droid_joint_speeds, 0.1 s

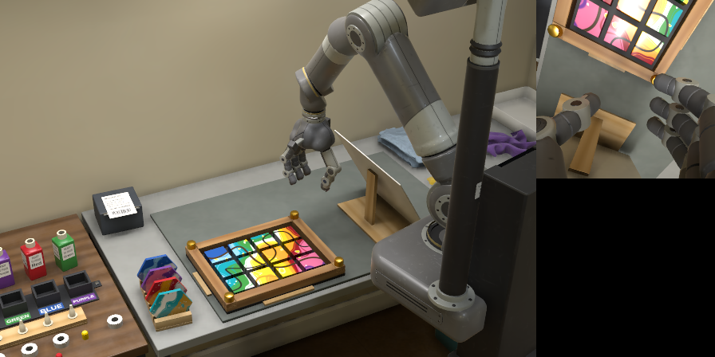R joints -19 31 -29 110 7 52 -47, 569 -42 211, 0 0 -100, 98 20 0, 60, tips 0 -43 176, 30 41 178, 0 40 178, -30 40 178. Torso joints 838. Base. Camera -825 1214 1363, 67 -53 -52, -63 -78 -1

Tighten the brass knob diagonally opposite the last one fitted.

done
